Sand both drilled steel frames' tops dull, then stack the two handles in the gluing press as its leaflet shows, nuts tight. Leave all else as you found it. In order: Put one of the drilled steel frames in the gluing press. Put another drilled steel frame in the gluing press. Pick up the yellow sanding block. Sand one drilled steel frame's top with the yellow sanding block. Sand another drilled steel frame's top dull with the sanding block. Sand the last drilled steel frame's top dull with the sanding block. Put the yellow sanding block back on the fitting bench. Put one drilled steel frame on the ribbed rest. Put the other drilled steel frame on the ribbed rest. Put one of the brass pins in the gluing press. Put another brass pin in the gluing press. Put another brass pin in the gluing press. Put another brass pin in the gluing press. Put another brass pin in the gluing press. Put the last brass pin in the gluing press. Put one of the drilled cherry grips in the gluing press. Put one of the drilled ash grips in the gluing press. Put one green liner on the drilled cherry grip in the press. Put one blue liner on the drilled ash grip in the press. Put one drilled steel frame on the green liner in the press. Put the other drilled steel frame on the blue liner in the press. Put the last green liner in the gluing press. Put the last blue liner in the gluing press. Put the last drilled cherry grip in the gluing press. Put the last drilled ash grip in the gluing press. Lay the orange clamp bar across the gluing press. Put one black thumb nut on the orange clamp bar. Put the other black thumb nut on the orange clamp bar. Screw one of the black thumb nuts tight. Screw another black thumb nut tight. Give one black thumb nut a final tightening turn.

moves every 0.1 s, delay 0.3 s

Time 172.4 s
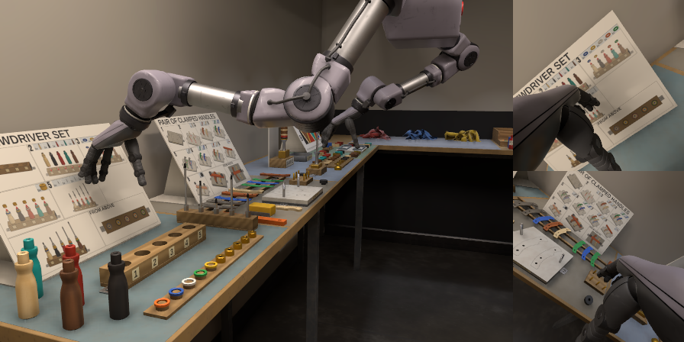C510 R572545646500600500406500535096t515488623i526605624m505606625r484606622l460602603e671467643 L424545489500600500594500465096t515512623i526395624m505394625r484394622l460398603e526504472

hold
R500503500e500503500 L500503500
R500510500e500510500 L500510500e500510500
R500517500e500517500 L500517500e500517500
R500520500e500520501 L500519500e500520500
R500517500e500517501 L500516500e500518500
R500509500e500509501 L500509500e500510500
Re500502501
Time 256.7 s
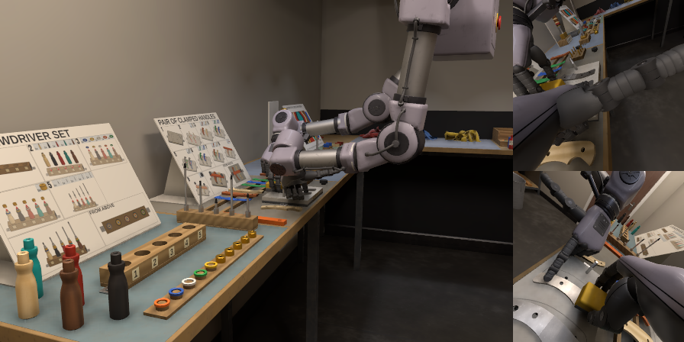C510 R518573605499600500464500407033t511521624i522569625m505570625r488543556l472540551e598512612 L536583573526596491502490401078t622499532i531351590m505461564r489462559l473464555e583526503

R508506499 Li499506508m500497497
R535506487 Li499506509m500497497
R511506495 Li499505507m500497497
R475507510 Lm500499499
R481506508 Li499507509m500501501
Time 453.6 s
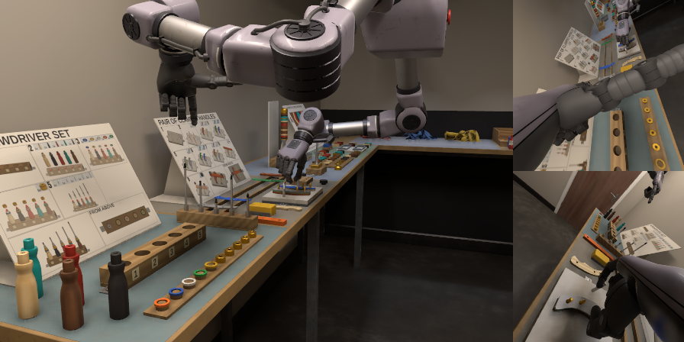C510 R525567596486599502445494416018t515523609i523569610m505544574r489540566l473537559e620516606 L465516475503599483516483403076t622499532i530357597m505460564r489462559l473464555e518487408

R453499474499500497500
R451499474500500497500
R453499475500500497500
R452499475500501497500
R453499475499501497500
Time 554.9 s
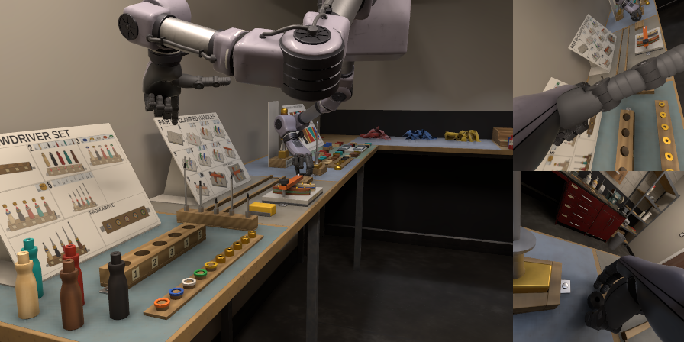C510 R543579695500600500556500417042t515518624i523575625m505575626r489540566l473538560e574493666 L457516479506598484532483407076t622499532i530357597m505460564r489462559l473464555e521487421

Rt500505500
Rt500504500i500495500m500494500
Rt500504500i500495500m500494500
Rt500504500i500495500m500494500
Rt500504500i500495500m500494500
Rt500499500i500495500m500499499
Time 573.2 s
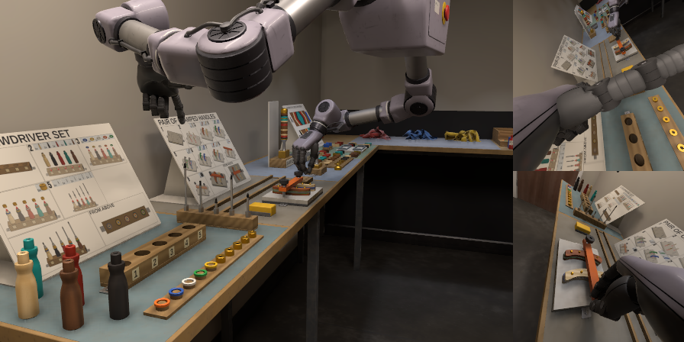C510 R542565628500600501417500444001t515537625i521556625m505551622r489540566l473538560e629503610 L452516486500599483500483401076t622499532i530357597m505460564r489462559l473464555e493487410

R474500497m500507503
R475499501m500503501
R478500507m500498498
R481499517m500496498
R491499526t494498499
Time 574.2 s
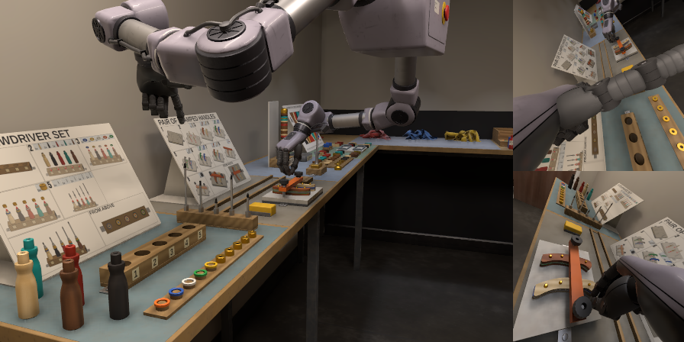C510 R528565628500600500417500444000t514541623i521557625m505557625r489540566l473538560e615510608 L452516485500599483500483401076t622499532i530357597m505460564r489462559l473464555e493487410

R523501495
R521501484
R516502477
R511502475
R504503473
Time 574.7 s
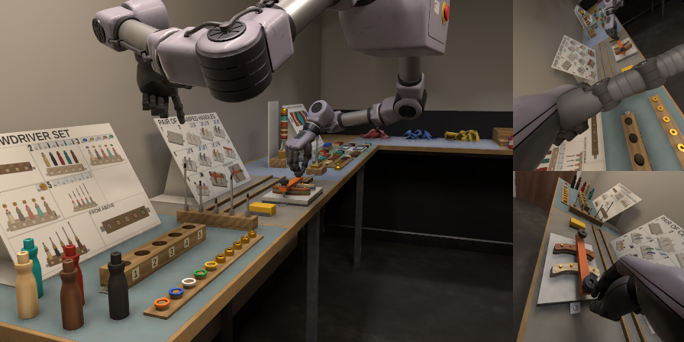C510 R537565634500600500417500444004t514536625i521555625m505557625r489540566l473538560e622505611 L452516486500599483500483401076t622499532i530357597m505460564r489462559l473464555e493487410

R495503474m500508504
R492503482m500510505
Rm500511505
Rm500503501
Rm500498499
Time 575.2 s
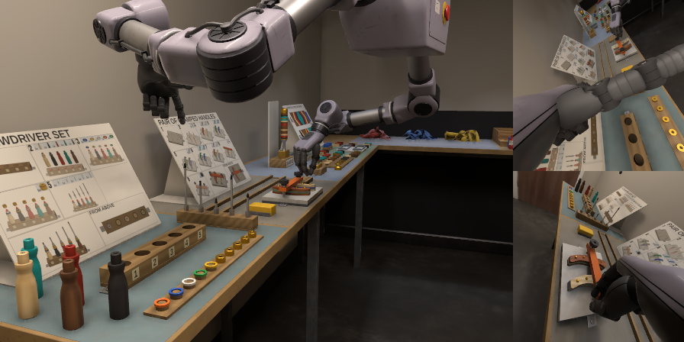C510 R541565623500600500417500444001t514537625i521556625m505550622r489540566l473538560e630504608 L452516485500599483500483401076t622499532i530357597m505460564r489462559l473464555e494487410

R499500500
R491500499
R482500498
R475500498
R474500501
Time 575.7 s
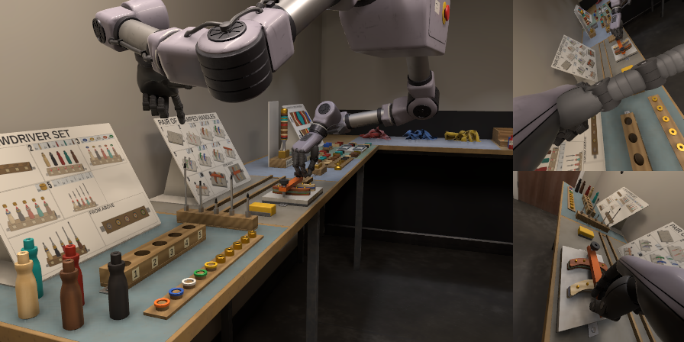C510 R540566621500600500417500444005t515537625i521556625m505557626r489540566l473538560e629506607 L452516485500599483500483402076t622499532i530357597m505460564r489462559l473464555e493487410

R478500508
R481499518
R491499526t494499500
R504500526t494494501
R506501517t496493501
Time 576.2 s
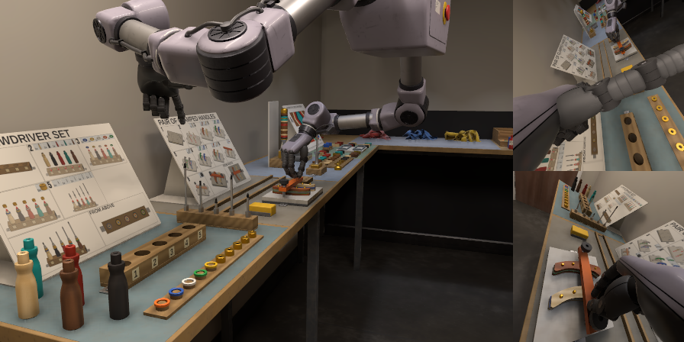C510 R530566621501600499417500444003t520539624i521556625m505557625r489540566l473538560e619511605 L452516485500598483500483402076t622499532i530357597m505460564r489462559l473464555e493487410

R501501508
R497500502t501498501
Rt502501500
hold
Rt501501500
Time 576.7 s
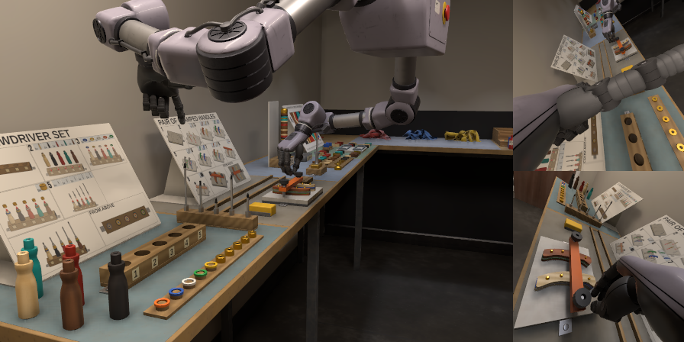C510 R528566630500600500417500444005t513536624i521557625m505557625r489540566l473538560e614510609 L452516485500599483500483401076t622499532i530357597m505460564r489462559l473464555e493487410

hold
R502499500
R504499499
R509499506
R513500513
R519500513
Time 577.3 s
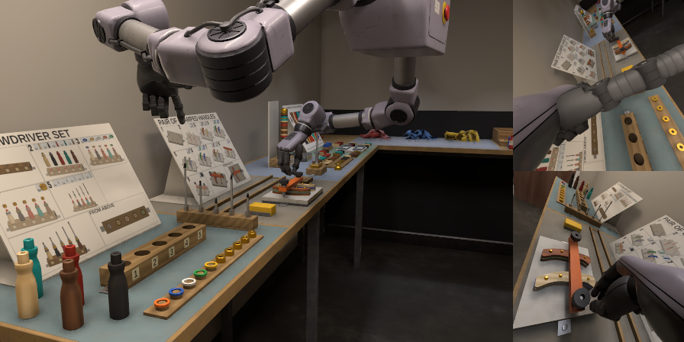C510 R528566630500600500417500444005t515537624i521557625m505557625r489540566l473538560e614510609 L452516485500598483500483402076t622499532i530357597m505460564r489462559l473464555e493487410

R523500506
R523500495
R520502484
R515502478
R511502476
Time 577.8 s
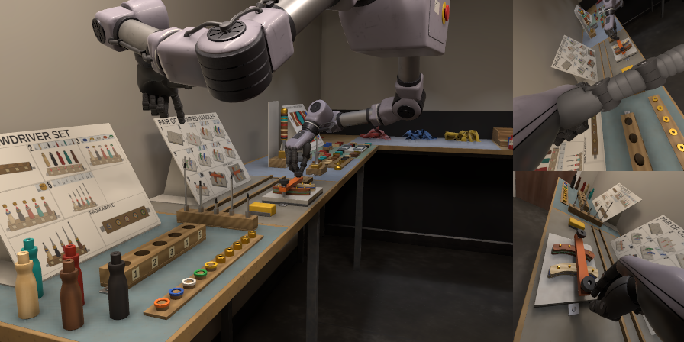C510 R536565635500600500417500444004t515537624i521556625m505557625r489540566l473538560e620506611 L452516486500599483500483401076t622499532i530357597m505460564r489462559l473464555e494487410

R504503474
R494503475m500507503
R483502483m500508504
R476501491m500510504
R474500497m500506502
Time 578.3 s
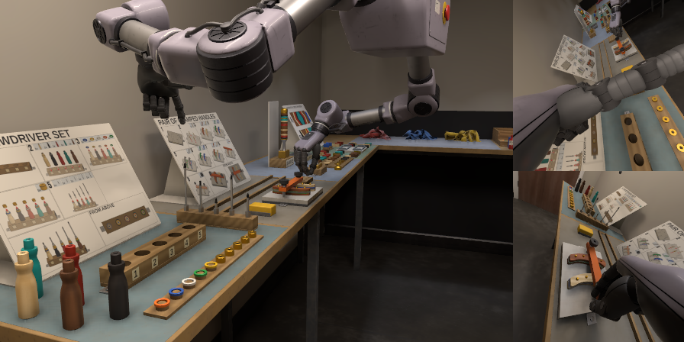C510 R542565624500600500417500444001t515537624i521556625m505550622r489540566l473538560e630504609 L452516485500599483500483401076t622499532i530357597m505460564r489462559l473464555e493487410

R474500501m500502501
R478500508m500498499
R481499518m500496498
R491499526t494499500
R504500527t494494501
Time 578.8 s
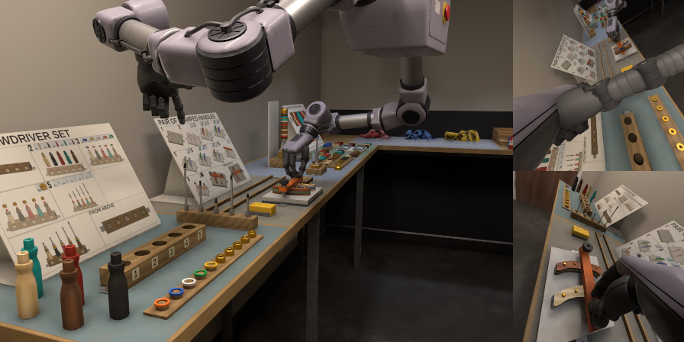C510 R531566620501600500417500444007t519536625i521556625m505560627r489540566l473538560e621511605 L452516485500598483500483402076t622499532i530357597m505460564r489462559l473464555e493487410

R513501523t496493501m500499500
R516501520t499493501
R519500514t501498501
R523500507t502501500
R523501495t502502500
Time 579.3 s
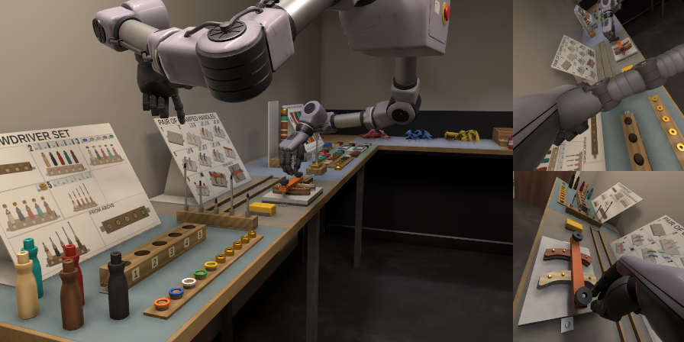C510 R530566632500600500417500444004t513537624i521557625m505557625r489540566l473538560e615510609 L452516485500599483500483401076t622499532i530357597m505460564r489462559l473464555e493487410

R520501484i500499500
R516501478
R511501476i500503501
R504503474m500504502
R494503475m500507503
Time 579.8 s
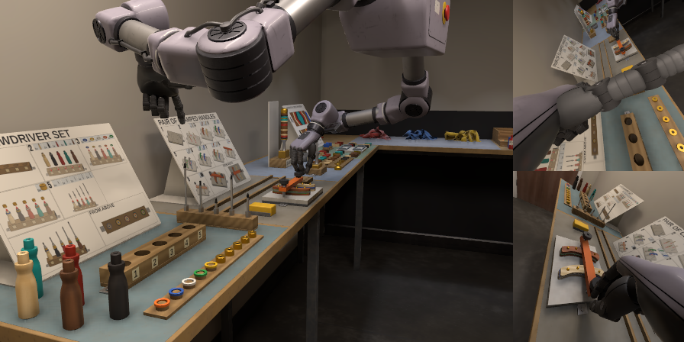C510 R540565631500600500417500444002t515537624i521555625m505554624r489540566l473538560e625505611 L452516486500599483500483401076t622499532i530357597m505460564r489462559l473464555e493487410

R483502482m500509504
R476501491m500510505
R473500497
R475500500m500501501
R478500507m500497499
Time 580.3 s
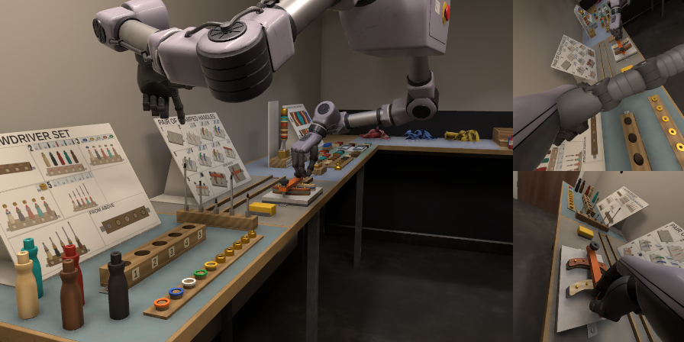C510 R538566621500600500417500444005t515537624i521557625m505557625r489540566l473538560e629506607 L452516485500598483500483402076t622499532i530357597m505460564r489462559l473464555e494487410

R481499518
R491499526t494499500m500497498
R503500526t494494502
R506501517
R501501508t498494502
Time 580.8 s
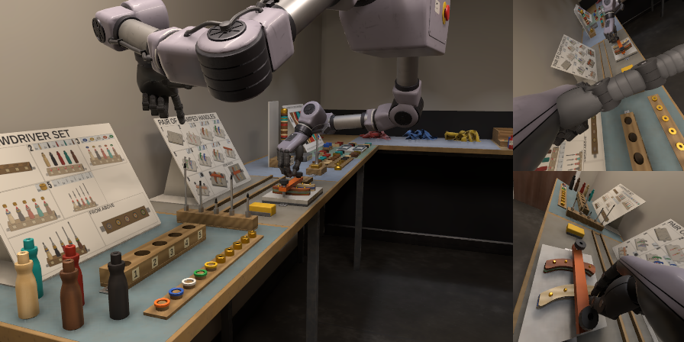C510 R527566624500600500417500444000t517542623i521557625m505557626r489540566l473538560e616512605 L452516485500598483500483402076t622499532i530357597m505460564r489462559l473464555e494487410

Rt501499500
R499500501
hold
Rt501501500
hold
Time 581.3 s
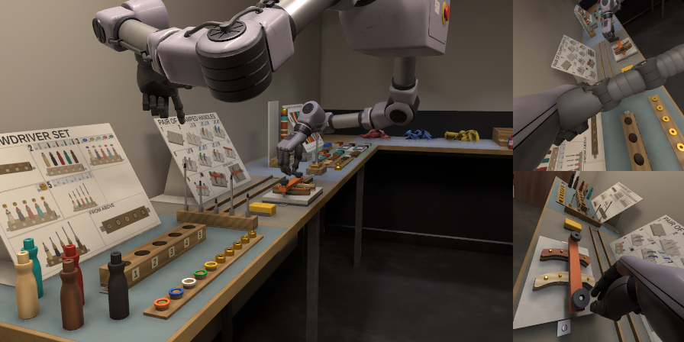C510 R528566630500600500417500444005t514537625i521557625m505556625r489540566l473538560e614510609 L452516485500598483500483402076t622499532i530357597m505460564r489462559l473464555e493487410

R502500499
R504500499
R508500506
R512499513
R519500513
R523500506
R523501495
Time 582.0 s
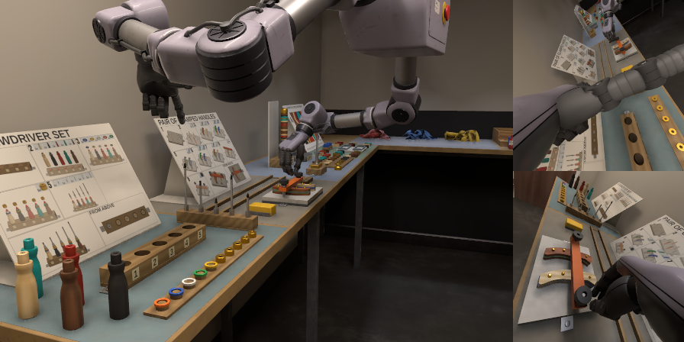C510 R530566632500600500417500444004t515538625i521557625m505556625r489540566l473538560e615509609 L452516485500599483500483401076t622499532i530357597m505460564r489462559l473464555e493487410

R520502484
R515501478
R511501476
R504503474m500504502
R494503475m500507504
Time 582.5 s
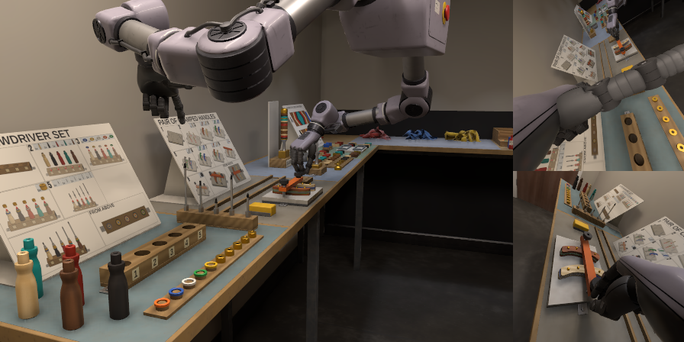C510 R540565631500600500417500444002t515538625i521555625m505554624r489540566l473538560e625505611 L452516486500599483500483401076t622499532i530357597m505460564r489462559l473464555e493487410

R483502483
R477500490m500510505
R483496495
R493491496m500502501
R500487497m500498499
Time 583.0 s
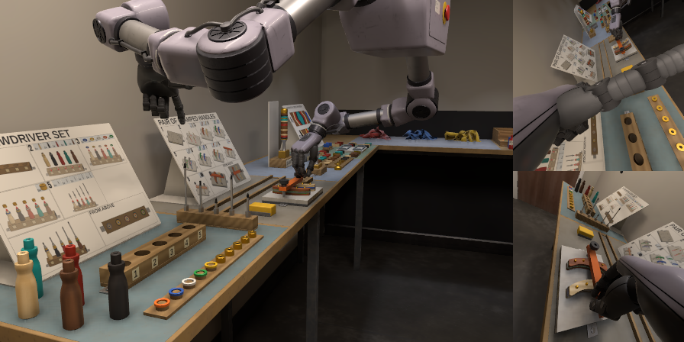C510 R538566621500600500417500444004t515537625i521557625m505556626r489540566l473538560e629506607 L452516485500598483500483402076t622499532i530357597m505460564r489462559l473464555e494487410

R500486499m500497498
R499491500m500497498
R500496500
Rm500499500
hold
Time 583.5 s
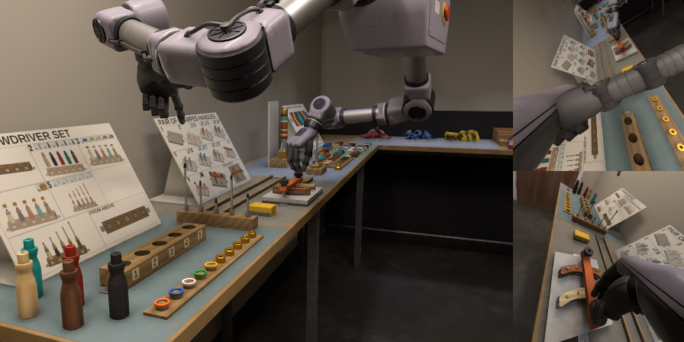C510 R535561619500600500417501444005t515538625i521557625m505558626r489540566l473538560e626507607 L452516485500599483500483401076t622499532i530357597m505460564r489462559l473464555e493487410

R499500499
R495494492
R490488482
R483489469
R477495459
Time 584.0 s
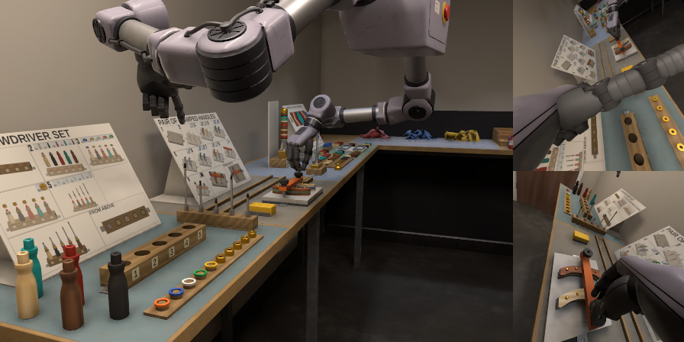C510 R535560619500600500417500444004t515538625i521557625m505556625r489540566l473538560e626507608 L452516485500598483500483402076t622499532i530357597m505460564r489462559l473464555e493487410

R473499454
R473500453
R474500454
R475501456
R480505465
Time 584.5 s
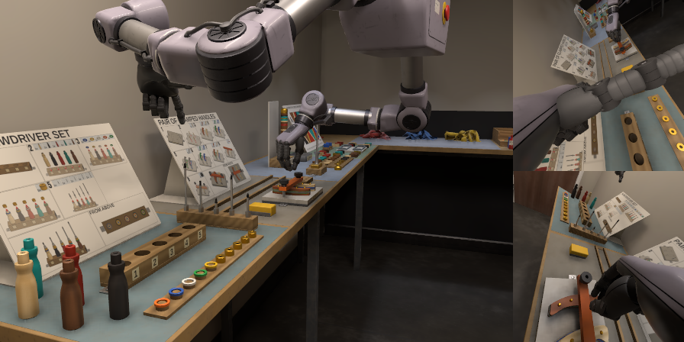C510 R525557600500600500417501444004t515538625i521557625m505556625r489540566l473538560e620515598 L452516485500598483500483402076t622499532i530357597m505460564r489462559l473464555e493487410

R487511478
R494510489
hold
hold
hold
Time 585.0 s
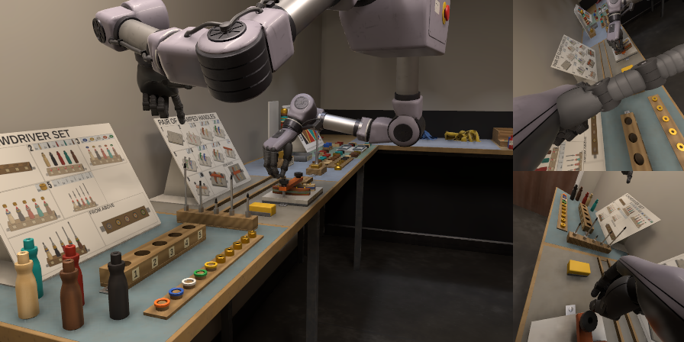C510 R515560583501600500417501444004t515538625i521557625m505556625r489540566l473538560e608524577 L452516485500598483500483402076t622499532i530357597m505460564r489462559l473464555e493487410

R500506500
R501511500
R502512501
R501508504
R495505512
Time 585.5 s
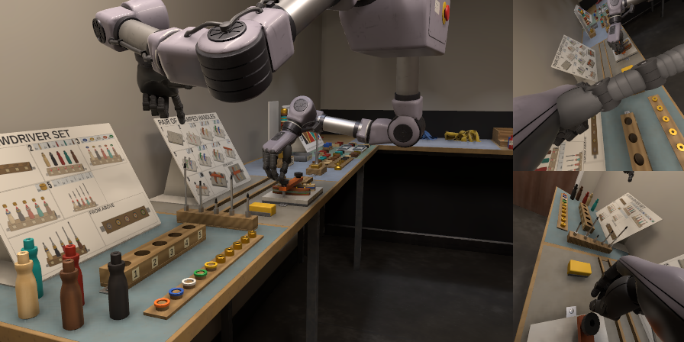C510 R515562582500600500417500444004t515538625i521557625m505556625r489540566l473538560e608525576 L452516485500599483500483401076t622499532i530357597m505460564r489462559l473464555e493487410

R490502519t499497500
R495501524
R505501526t497492502
R513501524t498491502
R517501520t499491503
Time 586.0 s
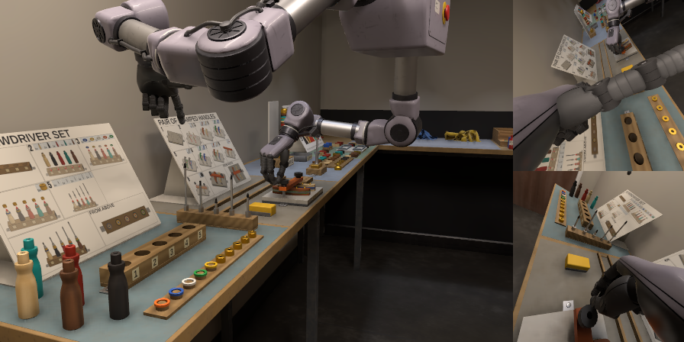C510 R513565587500600500417500444000t517543623i521557625m505556625r489540566l473538560e606524578 L452516485500598483500483402076t622499532i530357597m505460564r489462559l473464555e494487410

R520500513t500498501
R523500505t501502500
R522500493i500499500
R519501484
R515502478
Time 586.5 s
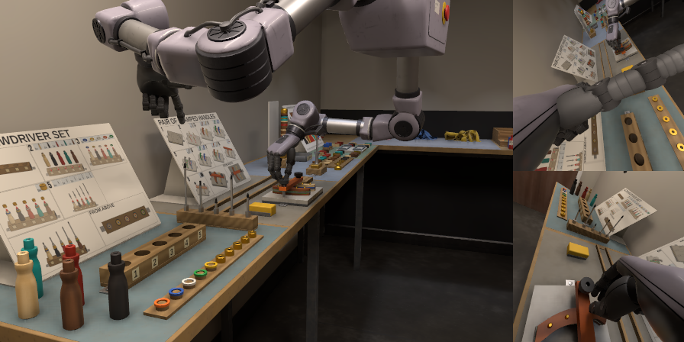C510 R520565597500600500417500444007t514534625i521557625m505556625r489540566l473538560e612521588 L452516485500599483500483401076t622499532i530357597m505460564r489462559l473464555e494487410

R511502476i500503501
R503503473i500501500m500505502
R493503475m500508504
R482502483m500510505
R476501491m500511505
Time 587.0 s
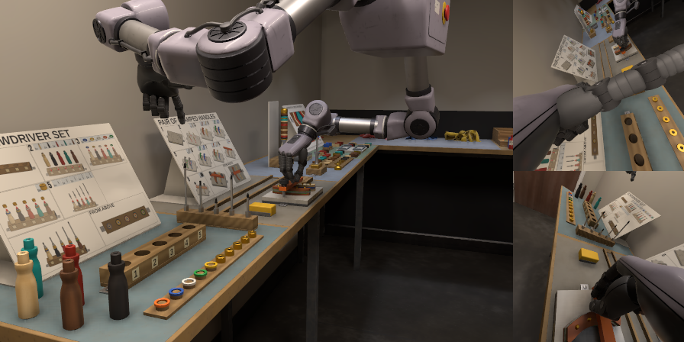C510 R528564589500600500417500444001t515537625i521556626m505550622r489540566l473538560e622519585 L452516486500599483500483401076t622499532i530357597m505460564r489462559l473464555e493487410

R473499497m500506502
R475500501m500502500
R478500509m500497499
R482499519
R492499526t494498500m500497499
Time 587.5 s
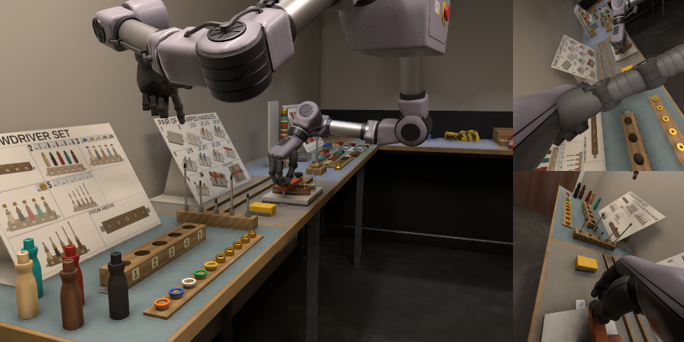C510 R519565583500600500417500444007t517537625i521557625m505560627r489540566l473538560e613524576 L452516485500598483500483402076t622499532i530357597m505460564r489462559l473464555e493487410

R505501528t494494501
R513502524t495492501
R517501520t498493502
R520500513t501498501m500499500
R523500505t502501500
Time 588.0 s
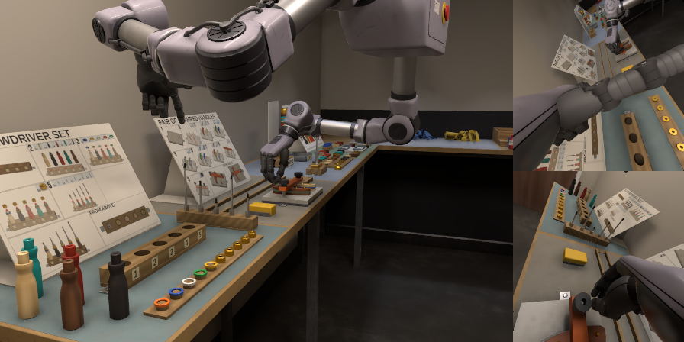C510 R514565592500600500417500444002t514539624i521557625m505557626r489540566l473538560e606523582 L452516485500599483500483401076t622499532i530357597m505460564r489462559l473464555e493487410

R522501494
R519501484
R515501478
R511502475t501500500i500504501
R503503473i500501500m500505501
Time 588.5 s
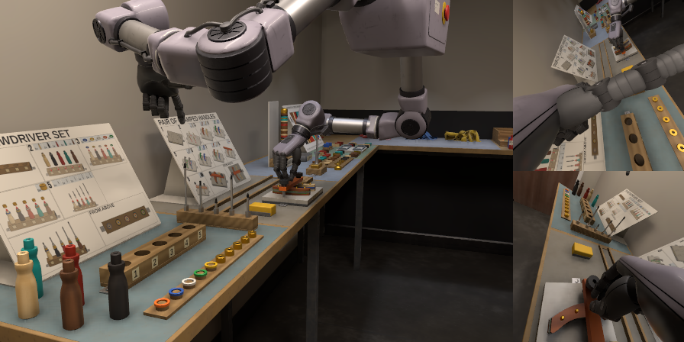C510 R524565596500600500417500444003t514537624i521554624m505556626r489540566l473538560e616520589 L452516486500599483500483401076t622499532i530357597m505460564r489462559l473464555e493487410

R493503475m500508503
R483503483m500511504
R476501492m500512505
R473499498m500507503
R475499501m500501501
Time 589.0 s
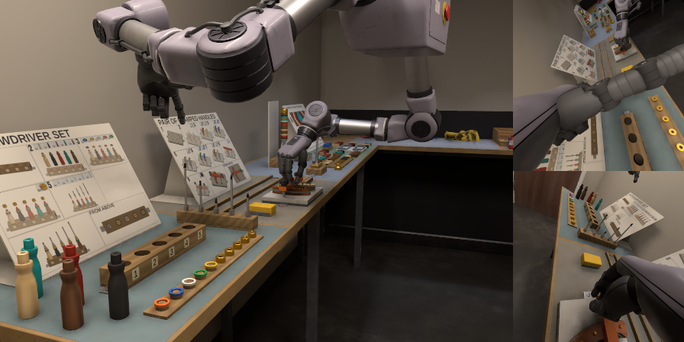C510 R526565584500600500417500444002t515537624i521557625m505552623r489540566l473538560e621521580 L452516485500598483500483402076t622499532i530357597m505460564r489462559l473464555e494487410

R479500508m500497499
R482500519t496502499m500495498
R492499526t494499501
R505501527t493494502
R514502523t496493502
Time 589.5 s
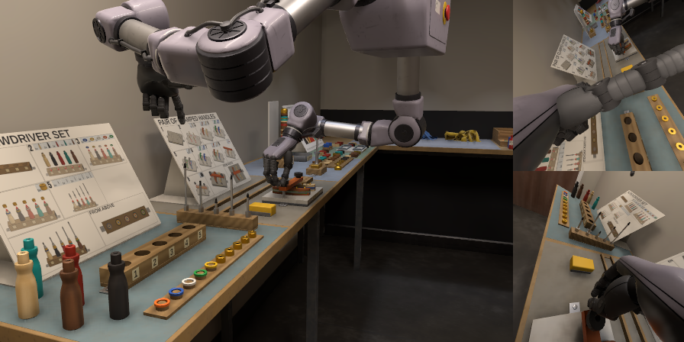C510 R514565584501600499417500444001t520542623i521557625m505559626r489540566l473538560e608524576 L452516485500598483500483402076t622499532i530357597m505460564r489462559l473464555e494487410

R516501520t498493501
R519500513t501498500
R523501505t502501500
R523501494
R520501483
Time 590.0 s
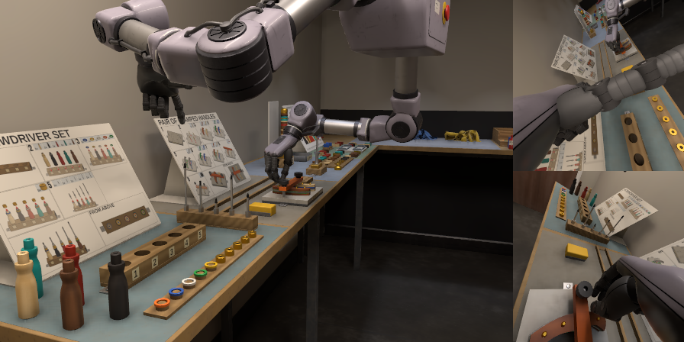C510 R517565596500600500417500444006t512536625i521557625m505557625r489540566l473538560e609522586 L452516485500599483500483401076t622499532i530357597m505460564r489462559l473464555e493487410

R515501477i500502501
R511502475i500503502
R503503473i500501501m500505503
R493503476m500508505
R483503483m500510505
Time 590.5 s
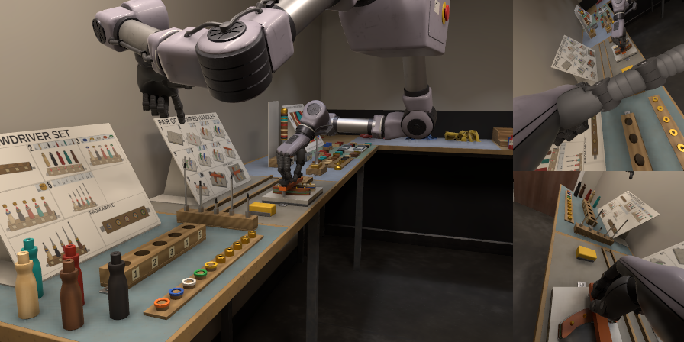C510 R527565592500600501417500444001t514537624i521556625m505551622r489540566l473538560e620519587 L452516486500599483500483401076t622499532i530357597m505460564r489462559l473464555e493487410

R477502492m500511506
R473500498m500507503
R474499501m500502501
R478499508m500497498
R481499519
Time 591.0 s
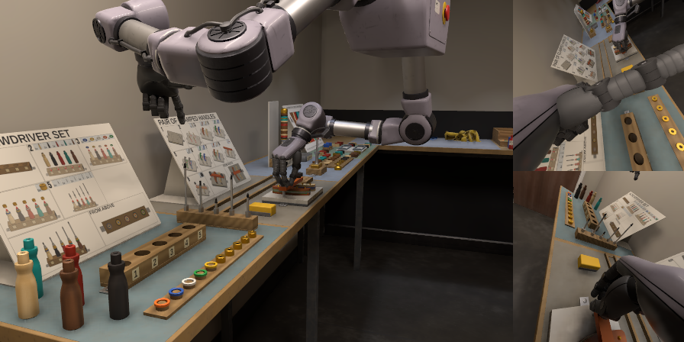C510 R521566583500600500417500444006t514537625i521557626m505559627r489540566l473538560e616523577 L452516485500598483500483402076t622499532i530357597m505460564r489462559l473464555e494487410

R492499526t494498500m500496498
R505501527t495494501
R514501523t497493501
R516501520t499494502
R520500513t501499501
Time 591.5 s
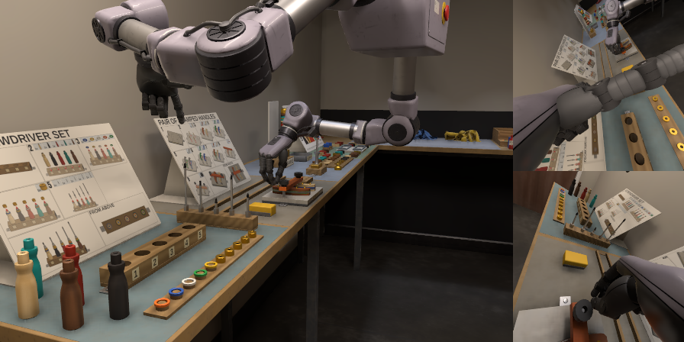C510 R513565590500600500417500444000t515542623i521557626m505557626r489540566l473538560e605524580 L452516485500599483500483401076t622499532i530357597m505460564r489462559l473464555e493487410

R523501505t502501500
R523501494
R520502483
R515501477i500502500
R511501475i500503500m500502501
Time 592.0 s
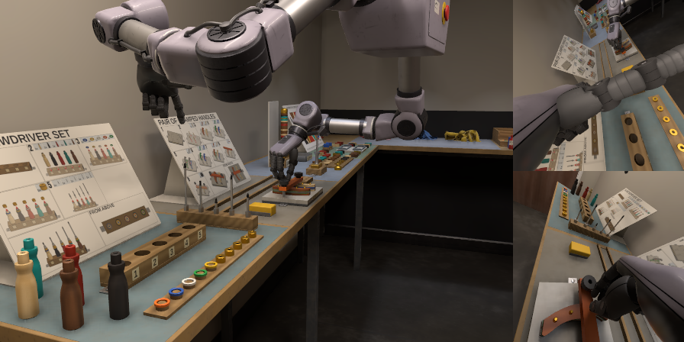C510 R522565597500600500417500444004t515537625i521555625m505556625r489540566l473538560e614520589 L452516486500599483500483401076t622499532i530357597m505460564r489462559l473464555e493487410

R503503473i500501500m500505502
R495503476m500509504
R492503484m500510505
Rm500511505
Rm500502501
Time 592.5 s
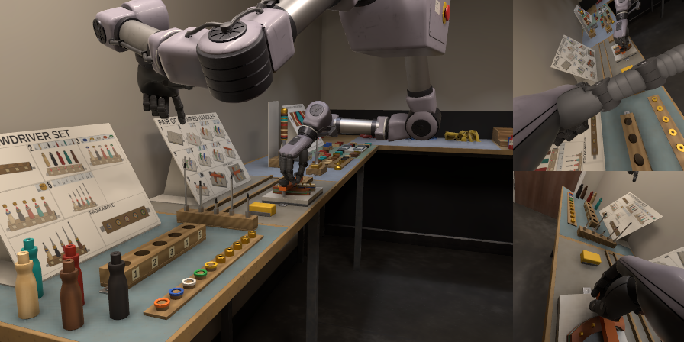C510 R528565587500600500417500444001t515537624i521557625m505549622r489540566l473538560e622520583 L452516486500599483500483401076t622499532i530357597m505460564r489462559l473464555e494487410

Rm500498499
R498500499
R490500499m500498499
R481500498
R475499498
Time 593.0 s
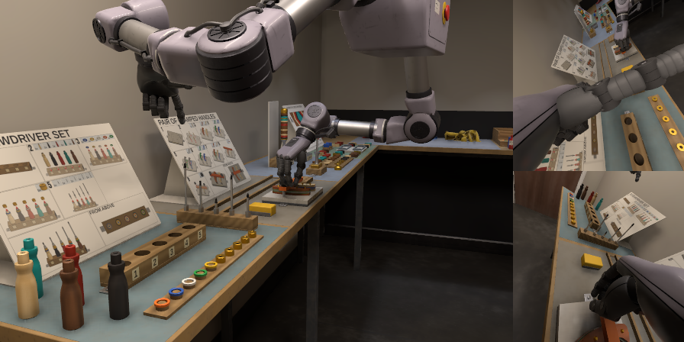C510 R526566584500600500417500444005t515537624i521557625m505558626r489540566l473538560e620522579 L452516485500598483500483402076t622499532i530357597m505460564r489462559l473464555e493487410

R474499501
R479500509
R483500519
R492499526t494498501
R505501528t494494502
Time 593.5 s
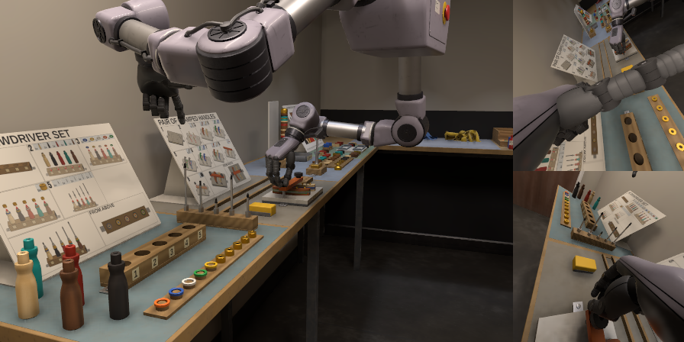C510 R517566583501600500417500444005t519537624i521557625m505557625r489540566l473538560e610524576 L452516485500598483500483402076t622499532i530357597m505460564r489462559l473464555e493487410

R514502524t496493502
R517501520t498494501
R519500512t501499500
R523501505
R522501494
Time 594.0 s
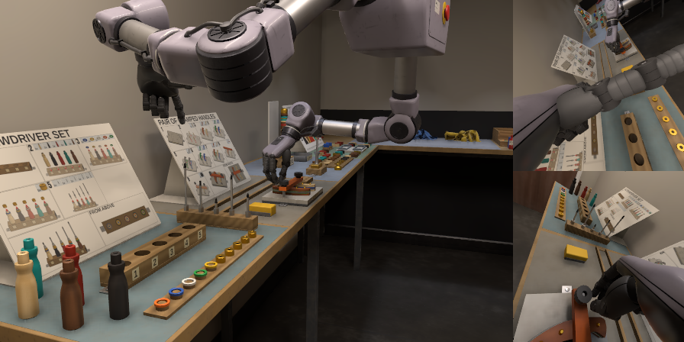C510 R516566595500600500417500444005t513537625i521557625m505557625r489540566l473538560e607523585 L452516485500599483500483401076t622499532i530357597m505460564r489462559l473464555e493487410

R520501484t501501500
R516501477
R511502475
R503504473
R493503475m500508504
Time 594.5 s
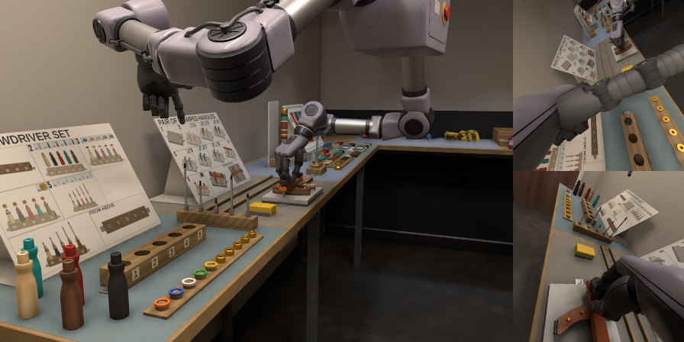C510 R526565594500600501417500444002t515537625i521555625m505554624r489540566l473538560e618519588 L452516486500599483500483401076t622499532i530357597m505460564r489462559l473464555e493487410

R483503482m500511505
R476502491m500512506
R474500498m500507503
R475499501m500501500
R478499509m500497499
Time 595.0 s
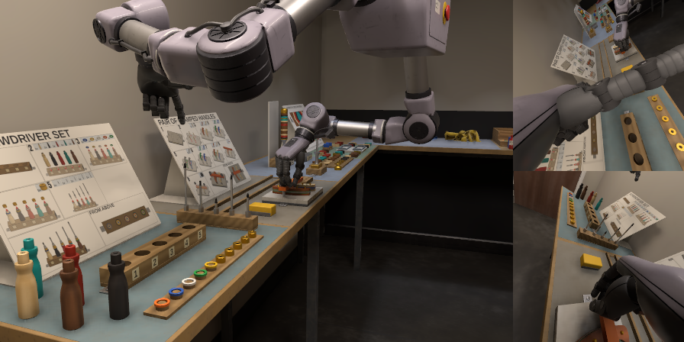C510 R524566583500600500417500444005t515537625i521556625m505557626r489540566l473538560e619522578 L452516485500598483500483402076t622499532i530357597m505460564r489462559l473464555e494487410

R482499519m500496498
R492499526t494499500
R504501526t494494501m500498499
R506501517t496493501
R501501508t498493501
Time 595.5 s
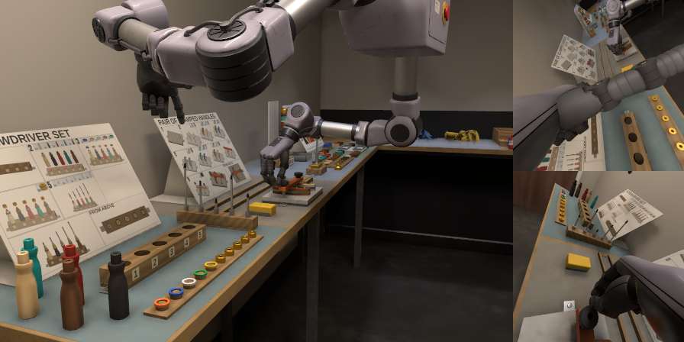C510 R513566587500600500417500444000t518543623i521557625m505558626r489540566l473538560e606524577 L452516485500598483500483402076t622499532i530357597m505460564r489462559l473464555e494487410

Rt501498501
Rt502501500
hold
hold
R501499499
